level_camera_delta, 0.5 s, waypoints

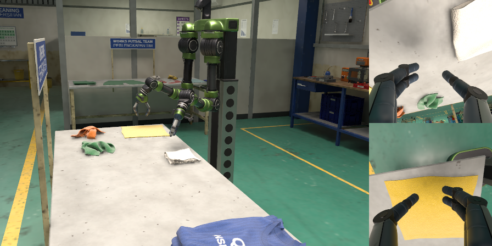R -302 542 2511, 0 100 0, 97 0 26, 46, tips 0 -32 145, 12 31 146, -12 31 147. L -64 534 1960, -34 93 -10, -7 -13 -99, 46, tips 0 32 146, 12 -31 147, -12 -31 147. Base. Camera 1441, 0 23 97, 100 -1 0

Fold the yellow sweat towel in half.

R500503496500500500499t500500500i500500500m500500500 L398500645493562469501t500500500i500499500m500500500 B500500500
